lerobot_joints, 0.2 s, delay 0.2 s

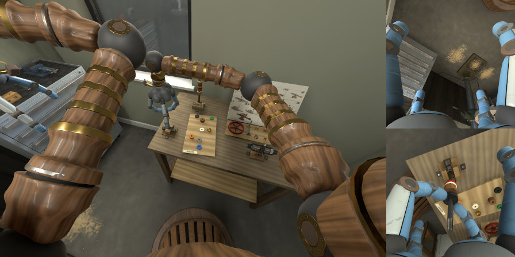R joints 11 83 -84 84 83 -96 157, 694 90 199, -1 0 -100, 9 -100 0, 24, tips 0 -23 163, 116 0 176, 0 21 163, -115 0 176. L joints -20 103 70 116 -108 -101 -44, 490 533 427, 5 1 -100, -56 -83 -4, 195, tips 0 110 179, 110 0 179, 0 -110 179, -110 0 179. Torso joints 302. Camera 114 -7 760, 61 -7 -79, -10 -99 0
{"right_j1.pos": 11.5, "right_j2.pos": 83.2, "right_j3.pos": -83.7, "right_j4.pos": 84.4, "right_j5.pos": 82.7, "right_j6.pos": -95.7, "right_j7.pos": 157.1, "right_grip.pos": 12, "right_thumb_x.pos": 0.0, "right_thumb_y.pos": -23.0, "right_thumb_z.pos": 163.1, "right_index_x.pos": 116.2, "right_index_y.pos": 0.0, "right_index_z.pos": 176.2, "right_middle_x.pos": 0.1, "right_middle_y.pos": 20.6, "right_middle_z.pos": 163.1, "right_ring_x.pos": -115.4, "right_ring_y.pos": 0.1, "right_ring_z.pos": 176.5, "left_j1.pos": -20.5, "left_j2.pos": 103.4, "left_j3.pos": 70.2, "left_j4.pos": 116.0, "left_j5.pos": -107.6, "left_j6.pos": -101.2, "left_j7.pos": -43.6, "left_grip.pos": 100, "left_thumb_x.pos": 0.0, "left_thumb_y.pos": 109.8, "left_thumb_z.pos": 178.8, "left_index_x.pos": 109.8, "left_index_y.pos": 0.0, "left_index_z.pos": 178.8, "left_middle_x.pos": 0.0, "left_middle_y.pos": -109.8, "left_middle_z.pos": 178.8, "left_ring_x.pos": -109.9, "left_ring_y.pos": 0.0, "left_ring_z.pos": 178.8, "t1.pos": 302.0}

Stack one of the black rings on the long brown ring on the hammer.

{"right_j1.pos": 11.6, "right_j2.pos": 82.2, "right_j3.pos": -84.8, "right_j4.pos": 84.3, "right_j5.pos": 81.7, "right_j6.pos": -94.4, "right_j7.pos": 157.0, "right_grip.pos": 5, "right_thumb_x.pos": 0.0, "right_thumb_y.pos": -17.8, "right_thumb_z.pos": 159.7, "right_index_x.pos": 116.3, "right_index_y.pos": 0.0, "right_index_z.pos": 176.2, "right_middle_x.pos": 0.1, "right_middle_y.pos": 10.6, "right_middle_z.pos": 156.4, "right_ring_x.pos": -115.5, "right_ring_y.pos": 0.1, "right_ring_z.pos": 176.4, "left_j1.pos": -20.5, "left_j2.pos": 103.3, "left_j3.pos": 70.4, "left_j4.pos": 116.2, "left_j5.pos": -107.4, "left_j6.pos": -101.0, "left_j7.pos": -43.7, "left_grip.pos": 100, "left_thumb_x.pos": 0.0, "left_thumb_y.pos": 109.8, "left_thumb_z.pos": 178.8, "left_index_x.pos": 109.9, "left_index_y.pos": 0.0, "left_index_z.pos": 178.8, "left_middle_x.pos": 0.0, "left_middle_y.pos": -109.9, "left_middle_z.pos": 178.8, "left_ring_x.pos": -109.9, "left_ring_y.pos": 0.0, "left_ring_z.pos": 178.8, "t1.pos": 303.9}
